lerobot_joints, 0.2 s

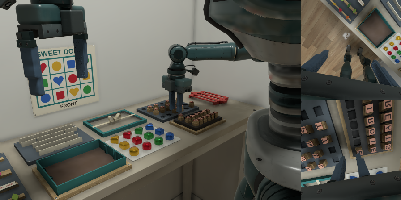R joints -13 51 -5 114 47 -89 -39, 311 -372 62, 1 0 -100, -87 49 -1, 27. L joints 88 47 -83 120 -89 95 -107, 383 162 296, 0 0 -100, 0 -100 0, 110. Torso joints 508. Base. Camera 91 515 398, 32 -89 -32, -94 -34 -1
{"right_j1.pos": -12.8, "right_j2.pos": 51.0, "right_j3.pos": -5.1, "right_j4.pos": 114.2, "right_j5.pos": 47.2, "right_j6.pos": -88.9, "right_j7.pos": -39.2, "right_grip.pos": 24, "left_j1.pos": 87.5, "left_j2.pos": 46.9, "left_j3.pos": -83.1, "left_j4.pos": 119.8, "left_j5.pos": -89.0, "left_j6.pos": 95.2, "left_j7.pos": -107.2, "left_grip.pos": 100, "t1.pos": 508.1, "forward.pos": 0.0, "left.pos": 0.0, "turn_left.pos": 0.0}

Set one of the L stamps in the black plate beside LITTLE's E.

{"right_j1.pos": -1.8, "right_j2.pos": 49.3, "right_j3.pos": -9.3, "right_j4.pos": 104.7, "right_j5.pos": 47.8, "right_j6.pos": -90.6, "right_j7.pos": -43.7, "right_grip.pos": 24, "left_j1.pos": 87.6, "left_j2.pos": 46.9, "left_j3.pos": -83.1, "left_j4.pos": 119.8, "left_j5.pos": -88.9, "left_j6.pos": 95.2, "left_j7.pos": -107.2, "left_grip.pos": 100, "t1.pos": 508.0, "forward.pos": -0.1, "left.pos": -0.1, "turn_left.pos": 0.0}
